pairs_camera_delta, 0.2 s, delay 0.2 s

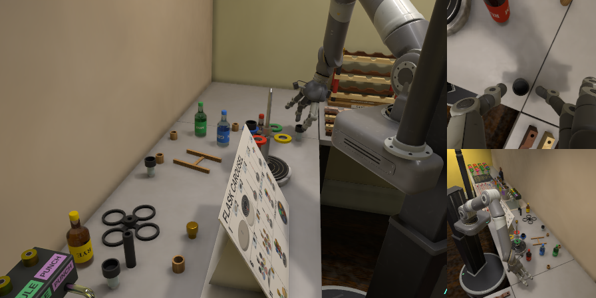R 325 -116 1458, -29 85 44, -14 -50 86, 58, tips 0 -42 176, 30 119 162, 0 39 178, -30 124 157. Base. Camera 660, 3 -88 -47

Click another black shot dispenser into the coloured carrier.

position x=-3 y=+15 z=+8 grip=+1 thumb thumb_x=+0 thumb_y=+0 thumb_z=+0 index index_x=+0 index_y=+6 index_z=-5 middle middle_x=+0 middle_y=+0 middle_z=+0 ring ring_x=+0 ring_y=-1 ring_z=+0 | base forward=+0 left=+0 turn_left=+0.0
